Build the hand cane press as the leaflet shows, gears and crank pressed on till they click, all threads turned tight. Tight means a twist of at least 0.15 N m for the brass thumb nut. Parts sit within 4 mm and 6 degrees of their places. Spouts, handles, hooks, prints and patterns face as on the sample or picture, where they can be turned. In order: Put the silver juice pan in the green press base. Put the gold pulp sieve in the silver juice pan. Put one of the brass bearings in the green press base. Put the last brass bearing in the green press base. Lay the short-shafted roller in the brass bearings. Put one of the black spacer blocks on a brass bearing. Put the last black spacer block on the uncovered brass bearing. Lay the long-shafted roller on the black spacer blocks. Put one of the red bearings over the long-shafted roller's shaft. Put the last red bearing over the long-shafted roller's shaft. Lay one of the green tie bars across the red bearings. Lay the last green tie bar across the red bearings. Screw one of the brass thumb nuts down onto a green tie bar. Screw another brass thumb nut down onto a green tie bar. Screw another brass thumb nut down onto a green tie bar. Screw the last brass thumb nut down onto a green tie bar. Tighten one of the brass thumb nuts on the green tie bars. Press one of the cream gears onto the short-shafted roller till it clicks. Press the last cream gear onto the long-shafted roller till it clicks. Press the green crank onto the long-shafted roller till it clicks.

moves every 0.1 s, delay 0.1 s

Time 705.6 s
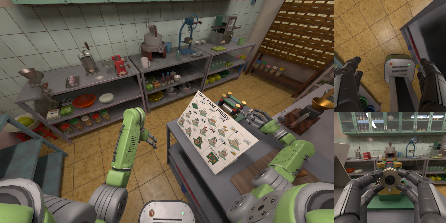C547 R628623369453499588588499547029t519478646i518523646m482521645r482478646e593613272 L463652333500600500600500499126t518574647i518426647m482426647r482574647e452612260

Rt499520492i503470487m503473488r503528488
Ri503470487m503473488r503528488
Ri503470487m503472488r503528488
R499502499i503470487m503472488r503528488
R499507499i503470487m503472488r503528488
R498514499i503470487m503473488r503528488
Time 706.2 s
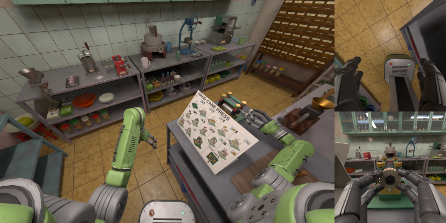C547 R628624369453499588588499547029t518478646i518523646m482521646r482478646e593613272 L463652333500600500600500499126t518574647i518426647m482426647r482574647e452612260

R497521499i503470487m503473488r503528488
R497527499499500500500i503470487m503473488r503528488
R497528500i503470487m503473488r503528488
R495523505i503470487m503473488r503528488
